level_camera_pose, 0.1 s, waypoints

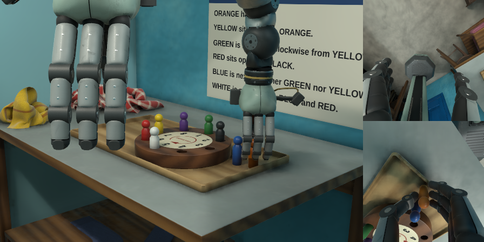R 161 312 970, -1 100 0, -1 0 -100, 20, tips 0 -19 145, 23 18 146, 0 19 147, -23 18 146. L -77 106 450, 0 100 0, 1 0 100, 126, tips 0 76 145, 23 -74 147, 0 -74 147, -23 -74 147. Camera 359, 0 25 97, 100 -1 0
R540578493499600500499500400020t500500500i500500500m500500500r500500500 L481526362500600500501500600126t500500500i500500500m500500500r500500500

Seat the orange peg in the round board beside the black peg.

R540577493499600500499500400004t500504498i500498499m500498499r500498499 L481526363
